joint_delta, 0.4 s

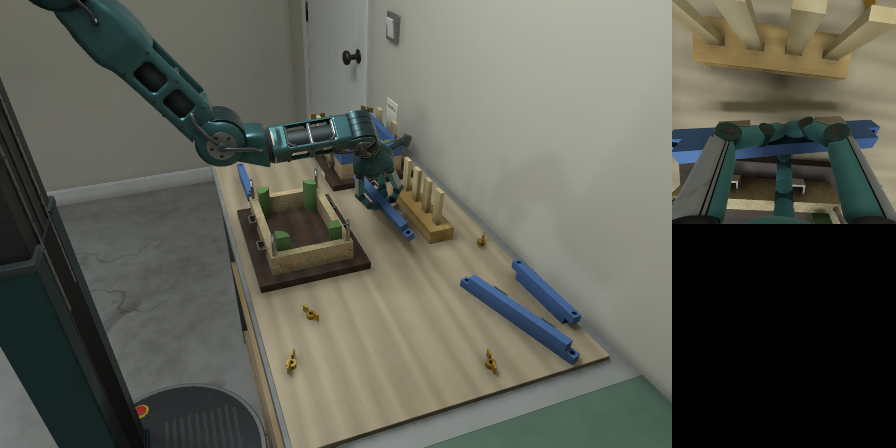R joints 3 28 65 41 -66 97, 625 39 98, 28 -1 -96, -38 -92 -11, 11, tips 0 -8 145, 8 5 146, -21 12 152. Torso joints 836. Base. Camera 216 -878 709, 25 79 -56, 95 -31 -2

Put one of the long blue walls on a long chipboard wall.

R460467711392293733489t500510494i481489484m534481476
